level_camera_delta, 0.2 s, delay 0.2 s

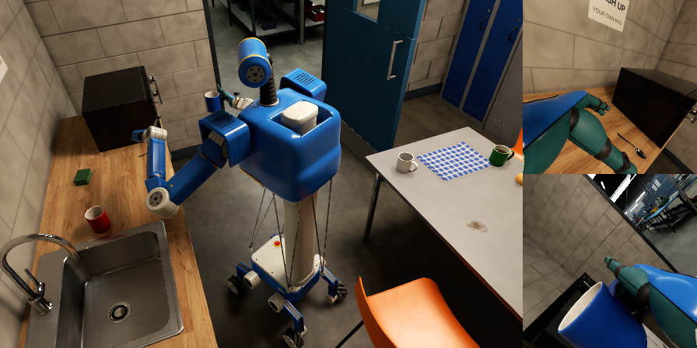R -341 935 1744, -100 1 -9, -9 0 100, 0, tips 65 95 80, 23 46 56, 5 45 53. L -604 901 1363, -3 59 81, 100 0 3, 96, tips 15 12 123, 21 -106 124, 4 -106 125. Base. Camera 2034, -4 65 76, 100 7 0

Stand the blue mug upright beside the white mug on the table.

R500499500500500500500t499500500i500502500m500503499 L500500500500500500500t500500500i500500500m500500500 B497505481
